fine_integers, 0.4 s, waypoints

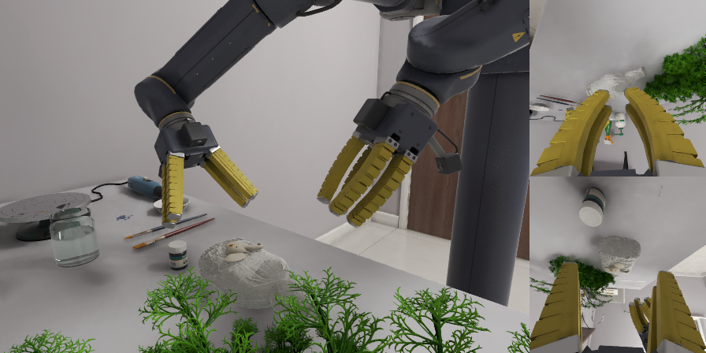R 617 -412 103, 22 60 -77, -94 35 0, 110. L 593 -219 129, 36 -45 -82, 78 62 1, 23. Camera 1001 -91 281, -84 -49 -24, -50 86 -3
61665,-41209,10269,-14419,20664,5188,11020,59323,-21945,12915,11205,23107,-3448,2348

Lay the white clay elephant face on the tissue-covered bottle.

61278,-42231,12655,-14454,20642,5261,11020,59146,-21577,12906,11224,23134,-3462,2140
